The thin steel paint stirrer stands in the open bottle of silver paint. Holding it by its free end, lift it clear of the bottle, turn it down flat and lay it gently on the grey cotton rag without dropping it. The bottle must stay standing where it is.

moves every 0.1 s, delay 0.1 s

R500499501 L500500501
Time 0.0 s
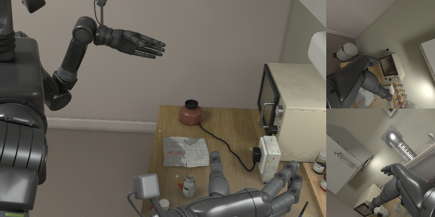C533 R533586342541501591591487460096t515488623i521606624m504606625r487607622l472604602e433638287 L490600495582508444450462422096t515512623i521394624m504394625r487393622l472396602e397655509

Lm500502500
Li498500500m500519499r500511501l500502501
Li496500500m500544485r500542494l502524507
Li495500500m502555462r502563467l506554496
Lm502541456r503551448l507561468
Li498500500m502518469l505539455
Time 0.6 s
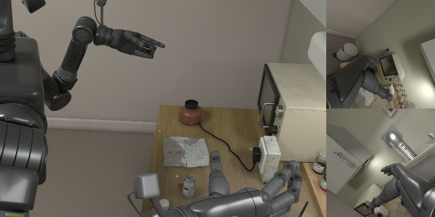C533 R533586342541501591591487460096t515488623i521606624m504606625r487607622l472604602e433638287 L490601495582508444450462422073t515512623i516395624m505452591r489457591l477450598e397655509

Ll501511465
Lm500501494l500500486
Li500501500m500500495r500499495l500499493
L503503496500501499500t500494501i500506501
L506510490501503498500t500489501i500511501
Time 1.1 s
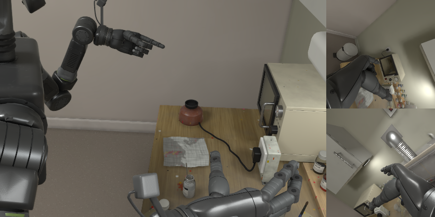C533 R533586342541501591591487460096t515488623i521606624m504606625r487607622l472604602e433638287 L490601494582507444450462422069t515511623i516397624m506457574r490460567l478461560e397655509

L511519480502506496500t500488501i500514498
L513526470503507493500t500489499i499514492
L514531461504508492500t500489494i500514485
L513534456505509491500t500488485i501511485
L513534454505510491500t500489484i501510491
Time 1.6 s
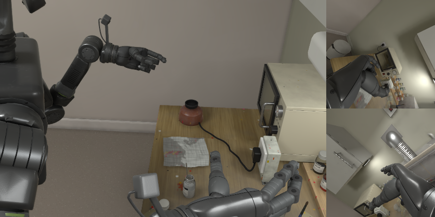C533 R533586342541501591591487460096t515488623i521606624m504606625r487607622l472604602e433638287 L495611481577503436439470426039t515493621i515420613m506457574r490460566l478461559e393662497

L513535452504511491500t501491488i501509497
L512533452504511491500t501490495i500504500
L511533451504510491500t500498500i500502499
L510532451505510491500t500493498i501509497m500500498r500500498l501499498
L510532450505510491500t500498499i500501500m500500501r500500499l501500500
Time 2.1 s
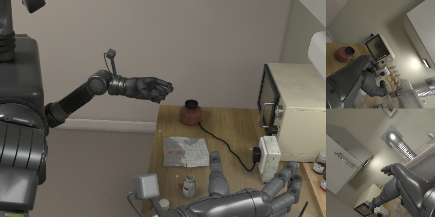C533 R533586342541501591591487460096t515488623i521606624m504606625r487607622l472604602e433638287 L500627458565498424424486436022t516480607i517429607m506457574r490460566l478461559e385668482

L510532451505510491500t501497499m500500501r500500501l500500501
L510531450504510491500r500500501
L511530450504510491500i500499500
L513529450504510492500
L514527454504508493500
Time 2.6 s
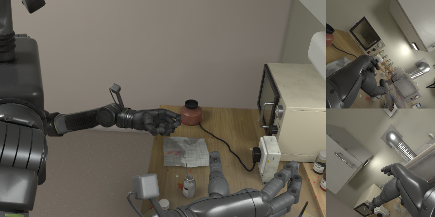C533 R533586342541501591591487460096t515488623i521606624m504606625r487607622l472604602e433638287 L504641433551495414414503449018t517476606i517430608m506457574r490460566l478461560e386669480

L514524459503506496500
L511517468
L509511477
L506506487500500500500
L503503495
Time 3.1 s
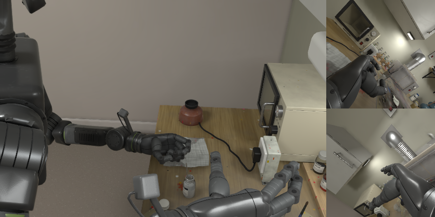C533 R533586342541501591591487460096t515488623i521606624m504606625r487607622l472604602e433638287 L510651415544496411411509455018t517476606i517430607m506457574r490460566l478461560e396670477

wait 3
L500499501
hold
L500499502
L500498502
hold
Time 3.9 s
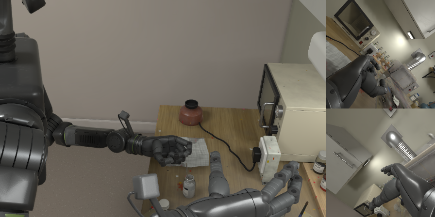C533 R533586342541501591591487460096t515488623i521606624m504606625r487607622l472604602e433638287 L510651415544496411411509455018t517476606i517430607m506457574r490460566l478461560e396670476

L500499501
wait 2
L503500495t500497500i500503500
L506500489499500500500t500495500i500505500
L508499483
L509499482i500505500
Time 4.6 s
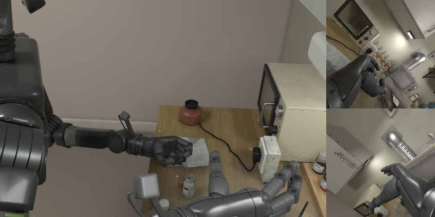C533 R533586342541501591591487460096t515488623i521606624m504606625r487607622l472604602e433638287 L511651413544495411411508455013t517473606i517433608m506457574r490460566l478461560e398671473

L509499483i500505500
L507499487t500499500i500505500
L505499491t500498500i500505500
L503499495t501497500i501505500
Lt501496500i501505500
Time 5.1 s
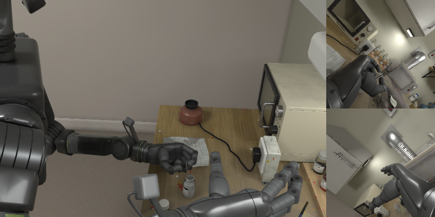C533 R533586342541501591591487460096t515488623i521606624m504606625r487607622l472604602e433638287 L514651406544495411411508455007t517470606i518439608m506457574r490460566l478461560e400672466

Lt500496500i501505500
Lt500496500i501505500
Li500505500
Lt500497500
Lt500497500
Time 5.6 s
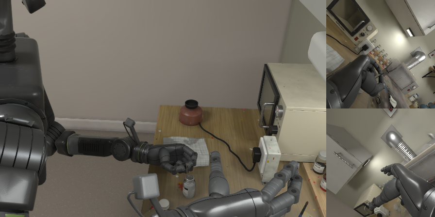C533 R533586342541501591591487460096t515488623i521606624m504606625r487607622l472604602e433638287 L515651405544495411411508455000t518464606i519447608m506457574r490460566l478461560e401672466

Lt500497500
Lt500496500
Lt500496500
L500497500t500500499i500501499
L500493500t500498498i501504497m500500499r500500499l501500499
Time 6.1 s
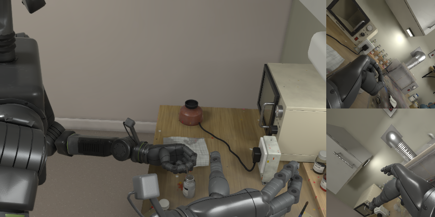C533 R533586342541501591591487460096t515488623i521606624m504606625r487607622l472604602e433638287 L515651405544495411411508455000t518461607i519447609m506457574r490460566l478461560e401672466

L501486500t500497497i501506496m500500497r500500497l501500497
L501480500i501505498
L501473500m500500497r500500497l501500497
L500469500m500500497r500500497l500500497e505500485
L500468501m500500497r500500497
